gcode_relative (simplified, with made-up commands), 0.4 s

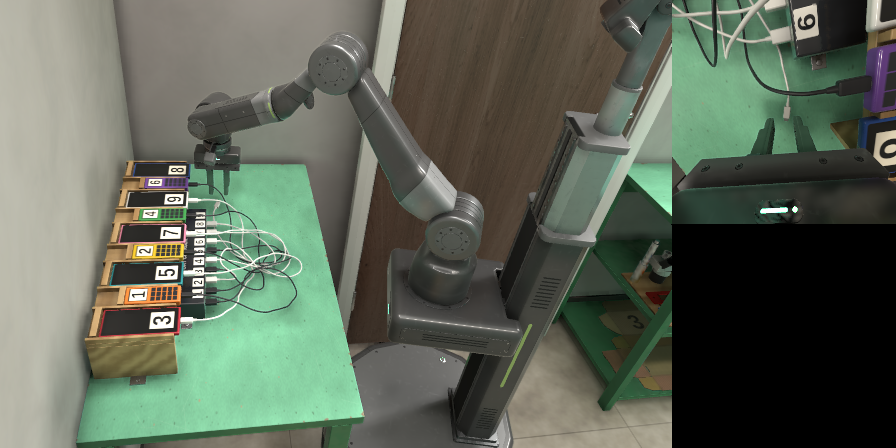R 637 -195 55, 0 0 -100, 99 13 0, 27. Camera 335 989 895, -1 -79 -61, -99 -7 11

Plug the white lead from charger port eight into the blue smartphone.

G91 G1 X0.2 Y0.1 Z-13.4 A0.0 B0.0 C-5.6 S26.8
